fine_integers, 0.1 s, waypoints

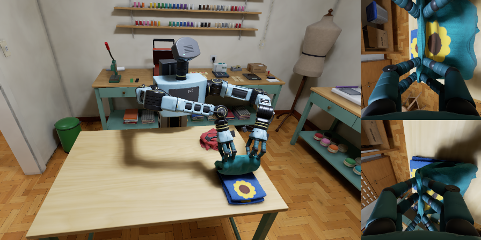R 568 67 162, 54 7 -84, -84 17 -52, 2, tips 19 -10 128, 19 8 128, -19 9 129, -19 -9 129. L 592 188 164, 43 -39 -82, -84 17 -52, 0, tips 18 10 128, 19 -6 128, -19 -13 130, -19 6 127. Base. Camera 1128 -392 788, -80 30 -53, 33 94 4
56763,6680,16248,-17120,19997,-4243,195,1877,-1020,12799,1857,794,12809,-1857,896,12865,-1857,-941,12864,59236,18788,16446,-17274,23157,-8994,11,1781,985,12849,1857,-647,12788,-1857,-1271,12991,-1857,553,12719,0,0,0

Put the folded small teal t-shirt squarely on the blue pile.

58106,6374,15475,-17173,20018,-4128,0,1825,1000,11633,1857,-2229,10668,-1857,-2301,10578,-1857,2274,10621,60676,18627,15679,-17344,23146,-8885,0,1855,-1139,11660,1857,2436,10584,-1857,2119,10640,-1857,-2339,10589,35,73,3
